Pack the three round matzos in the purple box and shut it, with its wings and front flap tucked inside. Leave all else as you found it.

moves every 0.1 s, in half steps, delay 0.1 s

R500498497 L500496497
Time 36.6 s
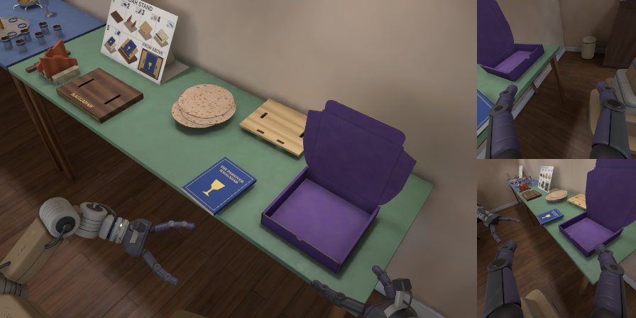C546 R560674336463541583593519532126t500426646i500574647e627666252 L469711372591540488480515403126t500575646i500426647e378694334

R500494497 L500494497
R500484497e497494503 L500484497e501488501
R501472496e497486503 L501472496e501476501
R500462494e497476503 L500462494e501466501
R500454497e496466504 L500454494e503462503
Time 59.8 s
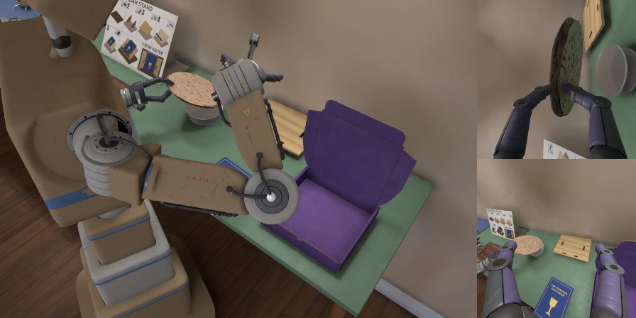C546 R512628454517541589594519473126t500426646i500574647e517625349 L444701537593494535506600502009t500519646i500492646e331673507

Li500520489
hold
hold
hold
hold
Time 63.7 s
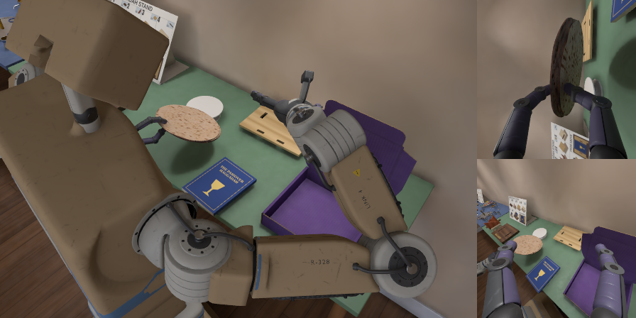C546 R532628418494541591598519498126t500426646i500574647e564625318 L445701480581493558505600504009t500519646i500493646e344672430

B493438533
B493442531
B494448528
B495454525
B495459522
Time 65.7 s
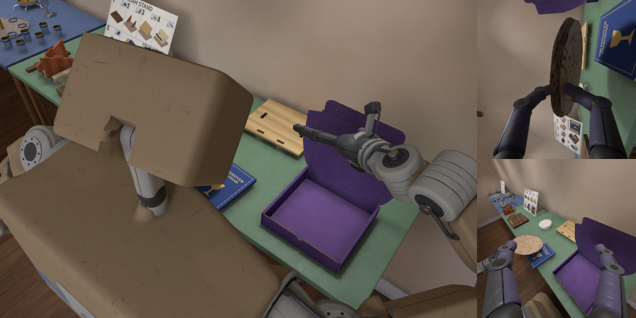C546 R552628395477541588597519516126t500426646i500574647e602625303 L454701440569494573504600504010t500519646i500493646e365672371

hold
hold
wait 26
R500498497500502503500t500501500i500499500 L503498497
R503498500497506511500t500512500i500488500 L515496495500504500500
R509500503492514526500 L532496492500508500500
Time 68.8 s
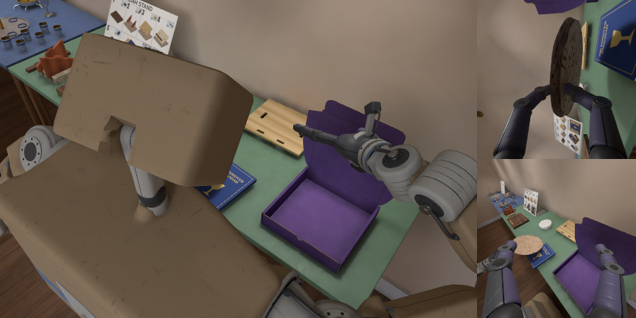C546 R552628395477541588597520516126t500426646i500573647e602625303 L455701440569494573504600504010t500519646i500493646e365672371

R516504510487524546500t500511499i500489499 L559496485500514500500
R523508514481534563500t500507499i500490499 L583496480499518501500i500520489
R527510515479540574500t500506500i500489500 L596496478499522504500
R527508515479544577500t500505500i500488500 L600496477499522504500
R527508515479544577500t500506500i500488500e503496494 L601496475499524504500
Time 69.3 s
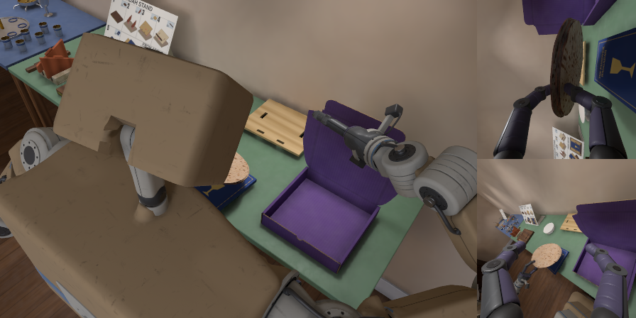C546 R557630398479543588578561488097t500442646i500555646e602627304 L472701436578496563503600503009t500519646i500493646e371677376

R527508515479546580500t500507500i500488500e503494494 L604496475497524503500
R529508516480548581500t500508500i500488500 L604496475497524503500
R529508516480548581500t500508500i500488500 L606494477499524504500
R527508515480546578500t500508500i500488500 L604496475499526504500
R527510515482546577500t500508500i500488500 L603496477496526504500
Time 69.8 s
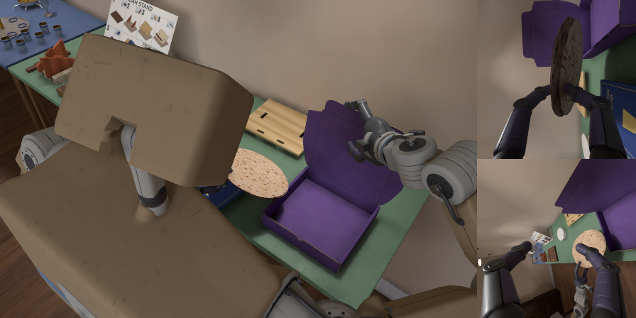C546 R565633403483546587506589454069t500452646i500538647e602627304 L501701430589500546500600501009t500519646i500493646e385686384

R526510516483550578500t500508500i500488500 L603496477496524504500
R526508516485550580500t500511500i500495500 L604496478499524504500
R526508516486550578500t500512500i500495500 L606496477499524504500
R527510515486550575500t500512500i500498500e497498509 L601496478499522504500
R526508516486550575500t500502500i500495499e499492507 L593496481499520504500
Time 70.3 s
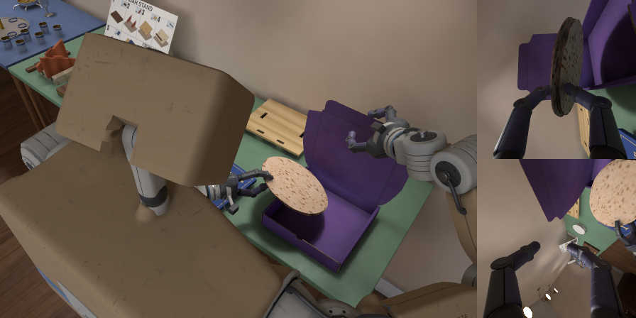C546 R573636408487549586428556458041t500467646i500525647e600630307 L529701424597504526496600499009t500519646i500493646e406691394

R526506516487552577500t500508498i500484495 L582496484499518504500
R526506516487552579500t500503499i500496499 L559496490499512501500
R526508516489552578500t500511497i500489496 L534496494499508501500
R524510518489554575500t500501501i500509502
R524510518489554575500i500508502e495496514
